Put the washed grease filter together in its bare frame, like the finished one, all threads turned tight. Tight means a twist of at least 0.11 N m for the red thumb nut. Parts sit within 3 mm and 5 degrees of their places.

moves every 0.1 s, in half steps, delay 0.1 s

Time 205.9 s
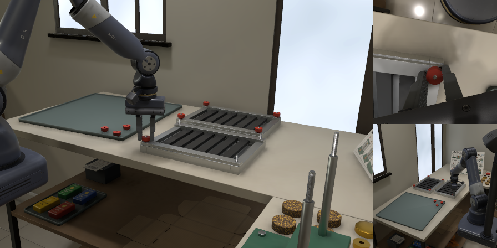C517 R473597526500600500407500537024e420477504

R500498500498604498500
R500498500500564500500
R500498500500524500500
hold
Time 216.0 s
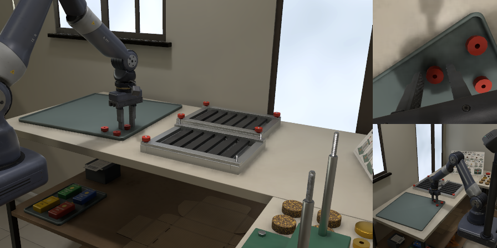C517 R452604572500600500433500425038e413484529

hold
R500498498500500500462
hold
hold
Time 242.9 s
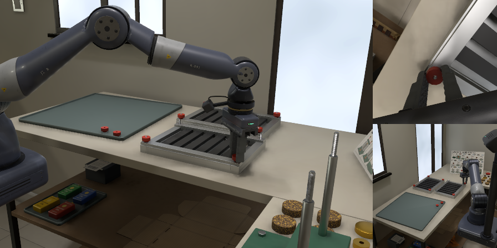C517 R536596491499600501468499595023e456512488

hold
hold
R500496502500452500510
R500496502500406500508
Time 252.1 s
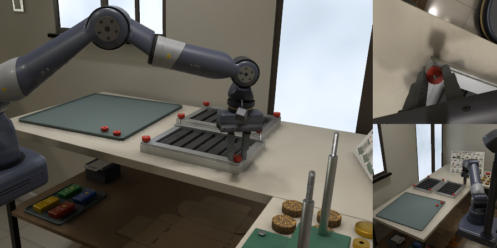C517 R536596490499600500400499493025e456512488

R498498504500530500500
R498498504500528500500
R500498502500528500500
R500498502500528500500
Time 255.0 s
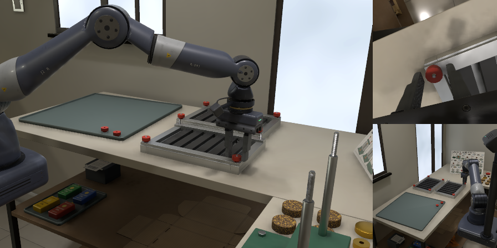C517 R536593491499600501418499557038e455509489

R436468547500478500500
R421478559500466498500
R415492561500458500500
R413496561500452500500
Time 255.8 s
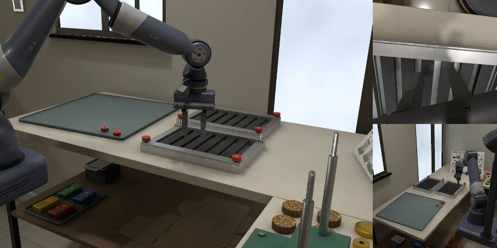C517 R504588515500600500400500502038e432484500

R415498561502440500500
R415498563502440500500
R415498563500440500500
R415500563500440500500
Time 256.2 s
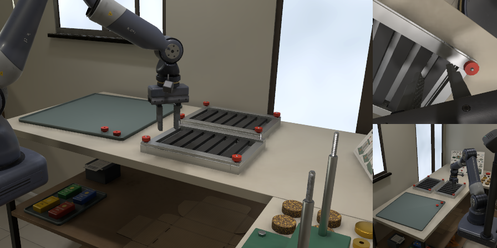C517 R483588530500600500412500453038e421478505

R415498561500440502500
R417498561500442502500
R417498563502444500500
R415498563502446500500
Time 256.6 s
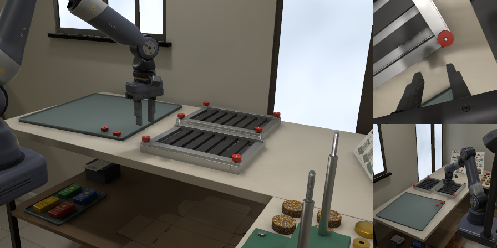C517 R465588544500600500441500419038e411474509

R415500561500446502500
R415500561500448502500
R417500561500454500500
R423502557502462500500
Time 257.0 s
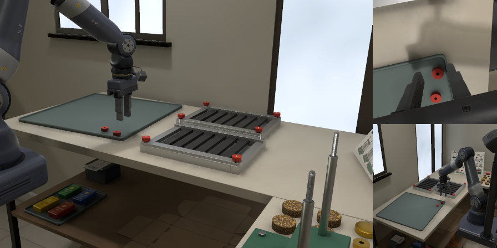C517 R446588557500600500475500403038e402472513

R431506551502472502500
R448510537500484502500
R466514524
R484510510
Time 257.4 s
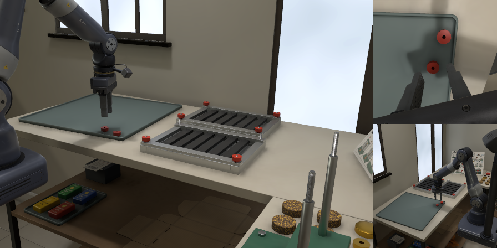C517 R434590566500600499489499401038e399472517

R496504502
hold
hold
hold
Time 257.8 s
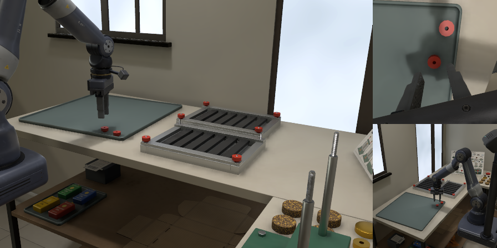C517 R434590566500600500489500401038e399473518

hold
R502500498
hold
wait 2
R500526498
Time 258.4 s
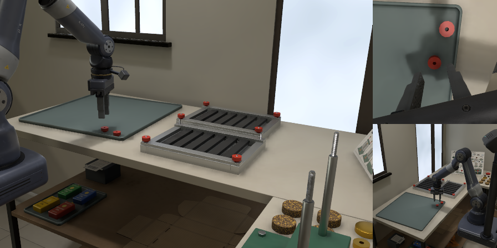C517 R434591566500600500489500401038e399473518

R500552498
R502558498
R502548500
R500530498
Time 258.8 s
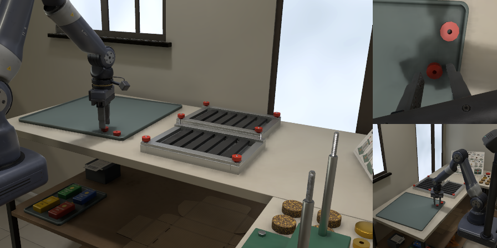C517 R434602566500600500489500401038e404477524

R498514498
hold
hold
R500498498500500500462
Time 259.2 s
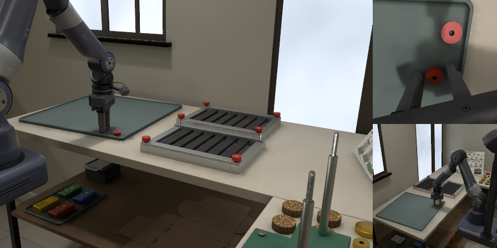C517 R434604566500600500489500401038e404478525

hold
hold
hold
hold
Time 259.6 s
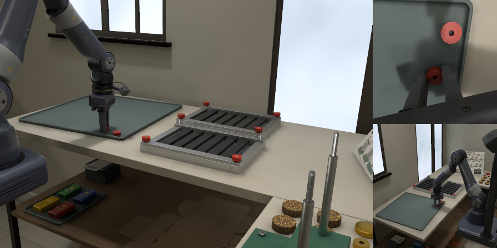C517 R434603566500600500489500401023e404478525

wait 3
R502476500
R508452500
R528434500
R550432501
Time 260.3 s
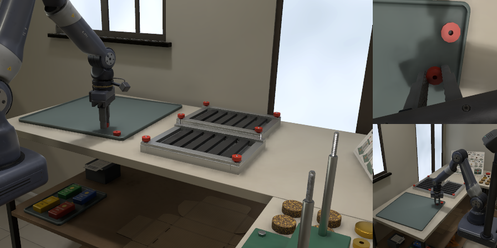C517 R437595566500600500489500401023e402475521

R576450501
R596474503
R606490503
R608498503
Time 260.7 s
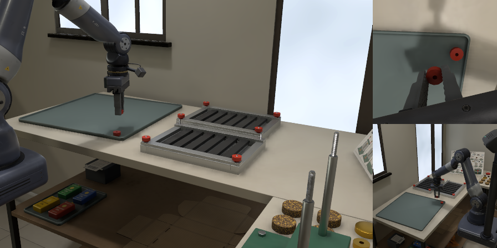C517 R453588567499600500489500401023e410477520

R608500503
R606500503502498498500
R606500503
R606500503
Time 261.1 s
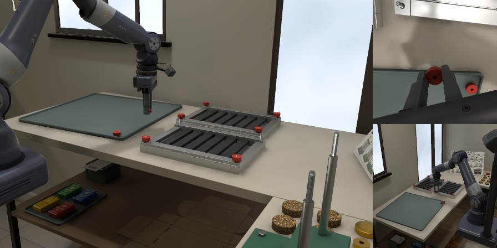C517 R476588568499600500490500401023e423486523

R602502503
R590504503
R568510501
R544514500
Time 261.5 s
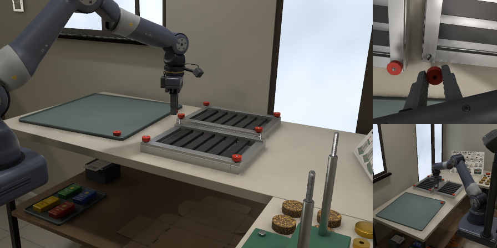C517 R497588569500600500490500401023e434498526

R520510500
hold
hold
hold
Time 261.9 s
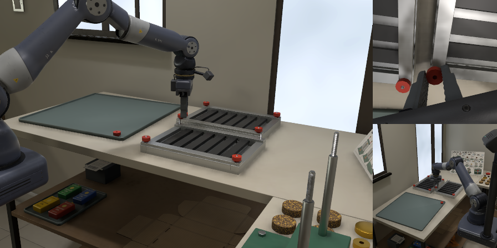C517 R501590570500600500490500401023e436500526

hold
hold
hold
R498496500
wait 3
R496500498
R492502498
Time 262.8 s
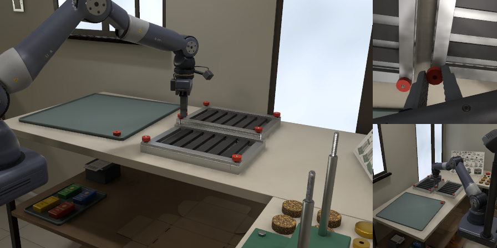C517 R501590570500600500490500401023e436500526

R488502500
R486502500
R488502500
R488502500
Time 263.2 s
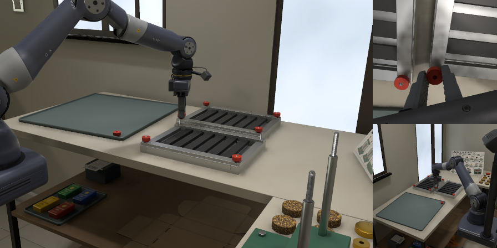C517 R499591570500600500490500401023e435498526

R490504500500506500500
R494506500500518500500
R498508500500528500500
R498510500500530500500
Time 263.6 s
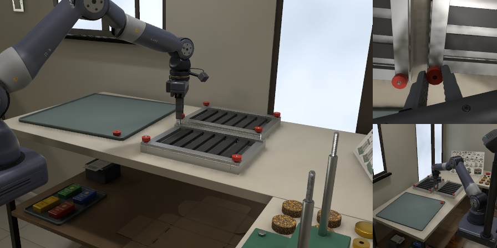C517 R498593570500600500478500402023e435498527

R498510498500532500500
R498510498500532500500
R500512498500532500500
R500510498500526500500
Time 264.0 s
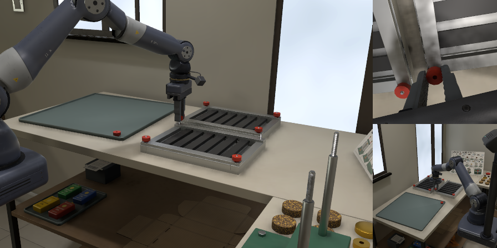C517 R498595570500600500456500410023e435500527

R498504500500514500500
R498500500
hold
hold
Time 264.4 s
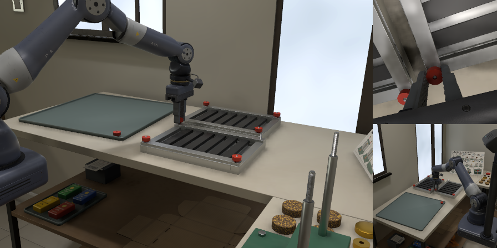C517 R498596570500600500450500413023e435500527

R498500500500538500500
R498500500500576500500
R498500500500590498500
R500500500500592498500
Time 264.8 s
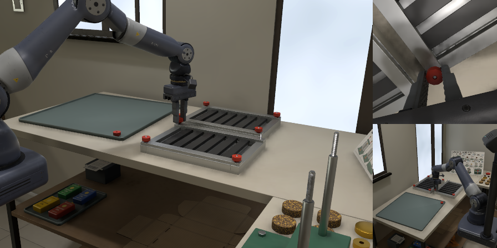C517 R498596570500600500418500443023e435500527

R498500500500594500500
R498500500500594500500
R498500500500592498500
R500500500500592498500
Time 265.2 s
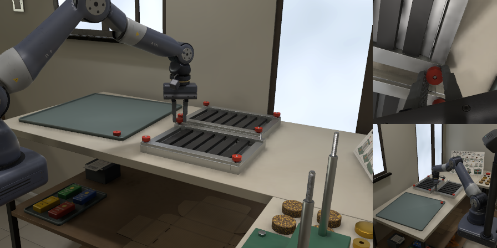C517 R498596570500600500401500517023e435500527

R500500500500592500500
R500500500500586500500
R500500500500554498500
hold
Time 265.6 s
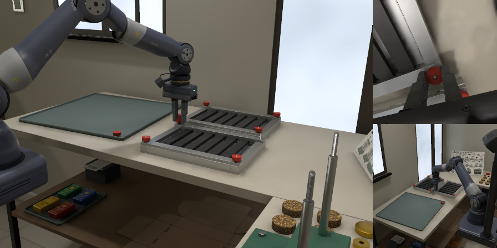C517 R498596570500600500421500562023e435500527

R498500500500504500500
hold
hold
R500500500500498500510
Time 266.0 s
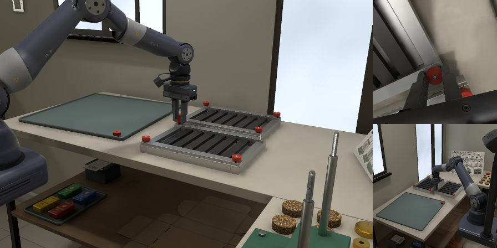C517 R498596570500600500422500563024e435500527

R500502500500490500509
R498500498500454500500
R498498498500412500500
R500498498500392500500
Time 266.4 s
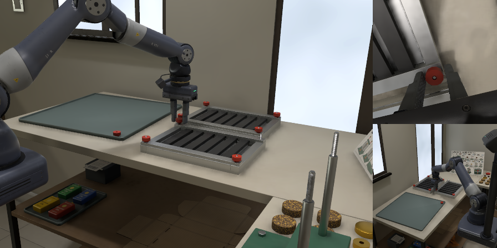C517 R498596570500600500403500523032e436500527

R500498498500388500500
R498498498500390500500
R498498498502390500500
R498498500502388500500
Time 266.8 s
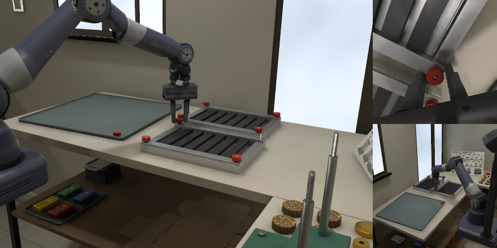C517 R498596570500600500412500453032e435500527

R500498498500388500500
R498498498500388500500
R498500498500388502500
R498498498500388500500
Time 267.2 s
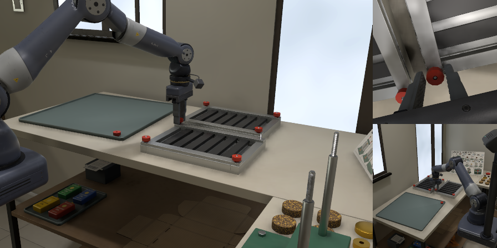C517 R498596570500600500485500401032e436500527

R500498498500388500500
R498498500500388500500
R498500500500388500500
R498498498500388500500
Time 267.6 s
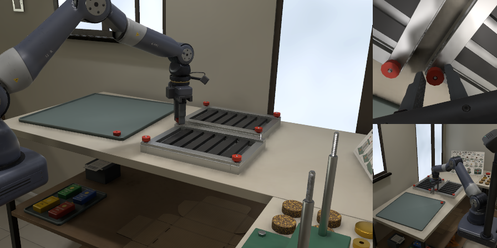C517 R498596570500600500563500422032e435500527

R500498498500388502500
R500498498500386502500
R500500498500388500500
R498498498502388500500
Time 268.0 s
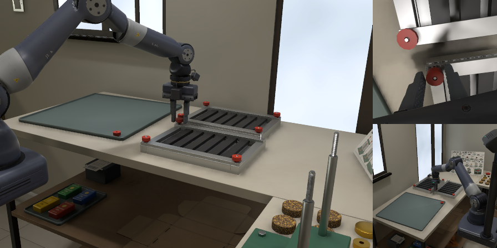C517 R498596570500600500599500484032e436500527

R498498500500388500500
R500498498500390500500
R498498498500402500487
R498498498500482500500
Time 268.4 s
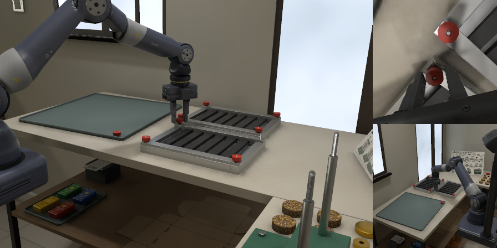C517 R498596570500600500579500561032e436500527

R498498500500564500500
R500500500500604500500
R500498498500610498500
R500498498500612498500
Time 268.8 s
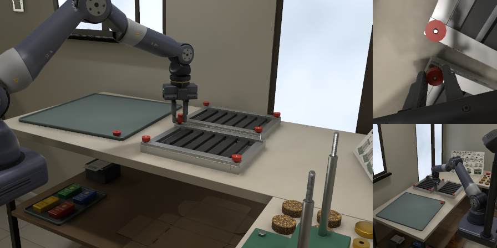C517 R498596570500600500600500502025e436500527

R498498498500612500500
R498498498500612500492
R498498498500612498500
R498498498500612500500
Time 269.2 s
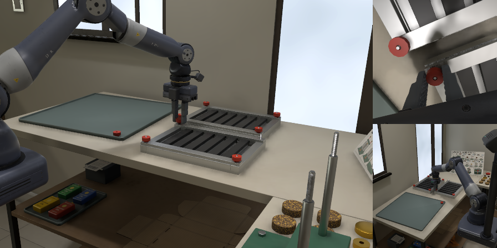C517 R498596570500600500569500427025e436500527

R498498498500612500500
R498498498500610500500
R498498500500610500500
R498498500500612500500
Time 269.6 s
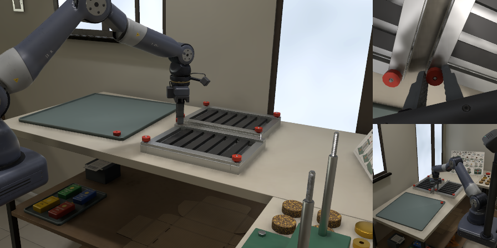C517 R498596570500600500493500400025e436500527

R498498500498612498500
R498498500498612498500
R498498500500612500500
R498498500502612500500
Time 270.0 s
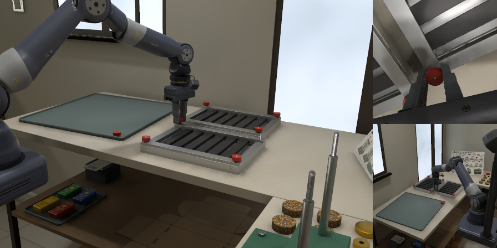C517 R498596570500600500415500447025e436500527

R498498500500612498500
R498498500500612498500
R500498500500612500500
R500498500500610500500
